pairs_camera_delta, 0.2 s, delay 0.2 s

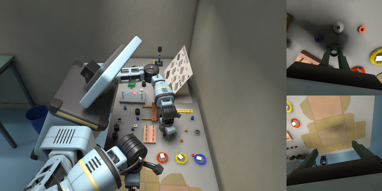R -33 319 712, 0 76 65, -4 65 -76, 110. L 138 250 1184, 0 76 65, 38 60 -70, 25. Base. Camera 983, 0 -76 -65

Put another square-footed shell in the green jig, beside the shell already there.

R: position x=+0 y=+0 z=+0 | L: position x=-1 y=-33 z=-18 rotation rx=+0.0 ry=+1.0 rz=+0.8 grip=-5 | base forward=+0 left=+0 turn_left=+0.0
